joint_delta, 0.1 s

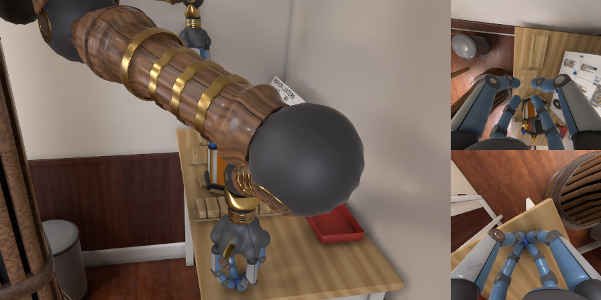R joints 86 84 -140 135 46 -62 -15, 327 -382 21, 0 0 -100, 21 98 0, 14, tips 0 -17 178, 17 0 178, 0 16 179, -17 0 178. L joints 59 94 -95 103 92 -84 -113, 677 345 301, 0 0 -100, 92 40 0, 39, tips 0 29 179, 29 0 179, 0 -29 179, -29 0 178. Torso joints 404. Camera -122 -893 694, 55 71 -44, 80 -60 3

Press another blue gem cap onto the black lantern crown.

R481510533519529479515486t500514492i479500487m500478487r520500488 L500500500499500500500499t500500500i500500500m499500500r499500500
